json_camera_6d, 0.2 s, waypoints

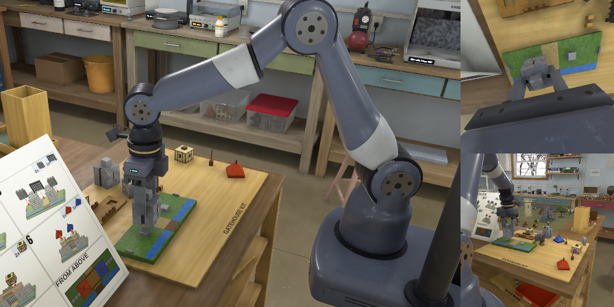R -182 104 932, -7 89 46, 22 -43 88, 47. Base. Camera 622, 7 -89 -45
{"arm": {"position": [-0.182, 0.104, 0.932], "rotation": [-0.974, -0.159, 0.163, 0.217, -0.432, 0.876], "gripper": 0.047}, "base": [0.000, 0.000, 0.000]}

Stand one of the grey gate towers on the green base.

{"arm": {"position": [-0.185, 0.113, 0.926], "rotation": [-0.958, -0.189, 0.214, 0.276, -0.417, 0.866], "gripper": 0.041}, "base": [0.000, 0.000, 0.000]}
